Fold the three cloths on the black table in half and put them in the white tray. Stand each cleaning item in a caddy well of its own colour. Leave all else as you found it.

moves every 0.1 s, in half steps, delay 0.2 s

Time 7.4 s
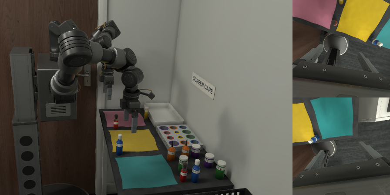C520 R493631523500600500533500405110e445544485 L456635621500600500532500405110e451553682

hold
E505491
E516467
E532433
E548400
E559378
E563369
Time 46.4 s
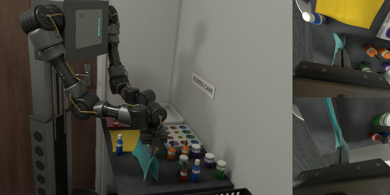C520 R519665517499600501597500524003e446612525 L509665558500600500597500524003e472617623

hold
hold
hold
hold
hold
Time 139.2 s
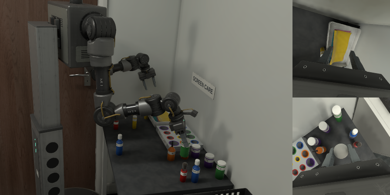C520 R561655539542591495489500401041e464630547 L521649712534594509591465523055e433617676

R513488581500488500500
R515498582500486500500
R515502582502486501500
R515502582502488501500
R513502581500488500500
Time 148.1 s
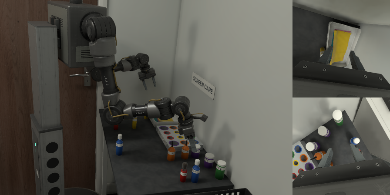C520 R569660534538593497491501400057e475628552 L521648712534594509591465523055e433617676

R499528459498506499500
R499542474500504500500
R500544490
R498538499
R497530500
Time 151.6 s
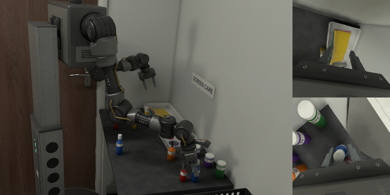C520 R573684521537593494485500401041e480627551 L521649712534594509591465523055e433617676

hold
R499500502500500500495
hold
hold
hold
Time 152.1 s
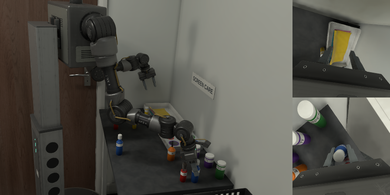C520 R573684521537593494485500401033e480627552 L521649712534594509591465523055e433617676

hold
R500492500
R500482500
R500472500
R500464500
R500456500
R500450500
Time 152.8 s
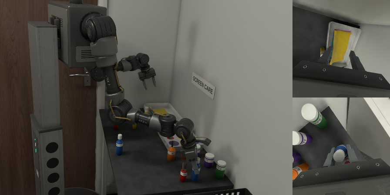C520 R573680521537593494485500401033e480627551 L521649712534594509591465523055e433617676

R500444500
R500438500
R500436500
R500436503
R500438513
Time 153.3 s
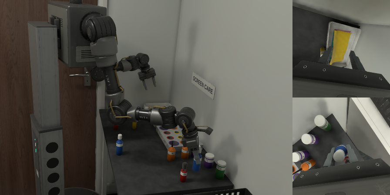C520 R573666521537593494485500401033e480627551 L521649712534594509591465523055e433617676

R499446527500496500500
R500462546500492500500
R501478561500492500500
R500492573500490500500
R500498578500488500500
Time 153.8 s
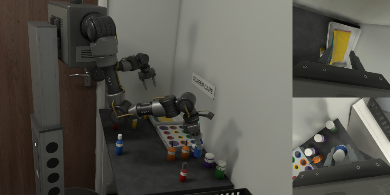C520 R573652527537593495488500401033e482627549 L521648712534594509591465523055e433617676

R501500581500488500500
R499502583500488500500
R501502584503488500500
R501502584503488500500
R500500586500486500500
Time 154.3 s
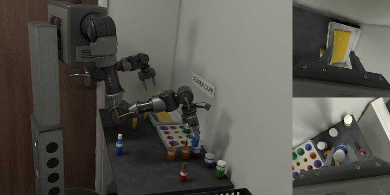C520 R573651548537593498497499400033e480627548 L521648712534594509591465523055e433617676

R498500584500486500500
R498500584502488501500
R500502586502488501500
R501500584500488500500
R499500583501488498500
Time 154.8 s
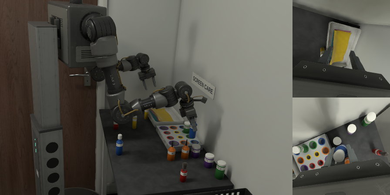C520 R573652571537593503509499400033e482626551 L521648712534594509591465523055e433617676

R500500586501486498500
R498502584500486500500
R499500583500488500500
R498500584502488501500
R500500586502488501500
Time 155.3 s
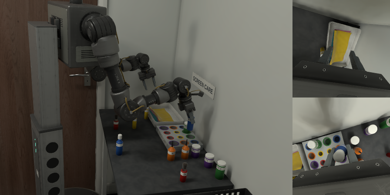C520 R574652594537593507521499402033e488625555 L520648712534594509591465523055e433617676

R500500586500488500500
R499500583501488498500
R499500583503488500500
R498500582502488501500
R498500582500488500500
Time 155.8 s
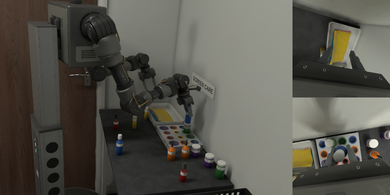C520 R574653617536593511531499405033e495621565 L521649712534594509591465523055e433617676

R498500574500488500500
R499500567500490500500
R499506557501492498500
R498514549501492498500
R499526537500494500500
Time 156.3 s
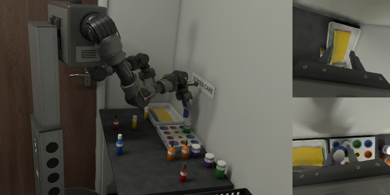C520 R574653637534593515541499409033e500616577 L521649712534594509591465523055e433617676

R499536527500496500500
R499544514
R499546504
R500546500
R500544500
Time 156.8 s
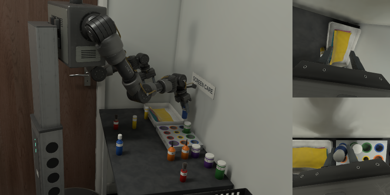C520 R574661647533593516545499411033e501613583 L521649712534594509591465523055e433617676

R500540500
R498534499
R498524499
R500516500
R500508500
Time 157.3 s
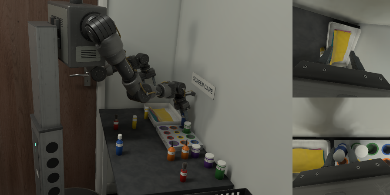C520 R574673647534593516545499411033e501613584 L521649712534594509591465523055e433617676

hold
hold
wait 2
R497502500
R496504499
R496506499
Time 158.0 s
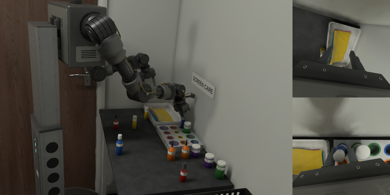C520 R574675647534593516545499411033e501612584 L521649712534594509591465523055e433617676

R498506499
R500508500
R500508500
R499510502
R499512502
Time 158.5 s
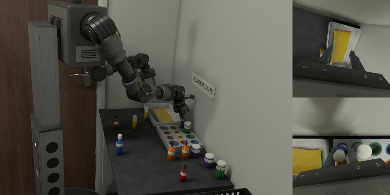C520 R574677647534593516545499411033e501613584 L521649712534594509591465523055e433617676

R500512500
R500514500
R500514500
R500512500
hold
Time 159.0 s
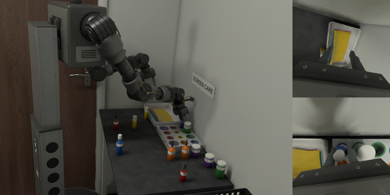C520 R574681647534593516545499411033e501612585 L521649712534594509591465523055e433617676

hold
hold
R500504500502498501510
R500504500500498500509
R498504499500500500500
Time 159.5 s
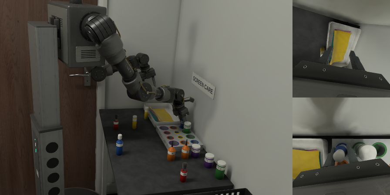C520 R574682647534593517545500411033e501612585 L520648712534594509591465523055e433617676

hold
hold
R500498500
hold
hold
